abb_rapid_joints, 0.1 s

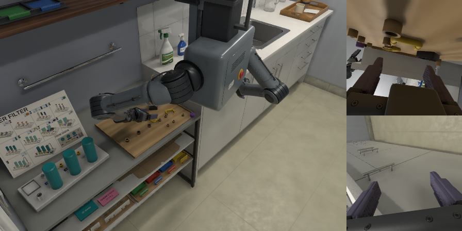R joints -55 -3 29 118 34 -48 -47, 18 -593 66, -4 -71 -70, -2 70 -71, 94. L joints 67 24 -125 81 5 25 -122, 413 -48 66, -11 -87 -49, 99 -10 -3, 80. Torso joints 506. Base. Camera -387 925 1118, 41 -64 -65, -84 -54 0
T_ROB_R: MoveAbsJ [-55.4,-3.2,29.1,118.3,34.2,-47.9,-46.7], vmax, fine, tool0;
T_ROB_R: g_MoveTo 94.0;
T_ROB_L: MoveAbsJ [67.1,24.1,-125.2,80.7,4.9,25.0,-122.4], vmax, fine, tool0;
T_ROB_L: g_MoveTo 79.5;
Set_torso [506.2];
Set_base [0.0,0.0,0.0];

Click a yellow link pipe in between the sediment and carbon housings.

T_ROB_R: MoveAbsJ [-55.4,-3.3,29.1,118.3,34.1,-47.9,-46.6], vmax, fine, tool0;
T_ROB_L: MoveAbsJ [66.3,22.2,-125.3,78.9,5.8,26.8,-124.4], vmax, fine, tool0;
Set_base [0.1,0.0,0.0];
